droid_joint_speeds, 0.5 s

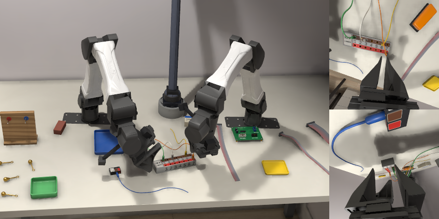R joints 21 22 100 56 48 -83, 366 -94 42, -22 64 -74, -96 -28 5, 54. L joints 33 27 84 72 83 55, 321 59 72, -12 -7 -99, -37 93 -2, 13. Camera 1728 -114 1160, -83 4 -55, 2 100 5

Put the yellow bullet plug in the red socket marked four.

[-0.04, 0.44, -0.66, 0.52, 0.00, 0.88, 1.00, 0.47, -0.35, 0.22, -0.09, 0.74, 0.56, 0.83]
